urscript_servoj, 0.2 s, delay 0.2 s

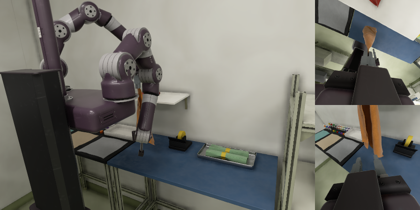R joints 0 55 83 70 -36 -90 -18, 334 -57 1024, 71 59 -38, 64 -77 2, 37. L joints -27 17 31 84 -2 49 42, 429 7 1271, 0 2 -100, 24 -97 -2, 2. Torso joints 993. Base. Camera -502 -695 1480, 82 51 -27, 51 -86 -6
servoj([-0.0084, 0.9592, 1.4547, 1.2149, -0.6205, -1.5701, -0.3223]) # right
rq_move(155) # right
servoj([-0.4701, 0.2919, 0.5422, 1.4629, -0.0264, 0.8528, 0.7305]) # left
rq_move(250) # left
set_torso([0.993])
set_base([0.000, 0.000, 0.0000])

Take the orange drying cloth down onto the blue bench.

servoj([-0.0946, 0.9765, 1.4345, 1.1940, -0.5503, -1.5769, -0.2620]) # right
rq_move(163) # right
servoj([-0.4574, 0.2865, 0.5418, 1.4672, 0.0036, 0.8502, 0.9695]) # left
rq_move(255) # left
set_base([0.000, 0.000, -0.0001])
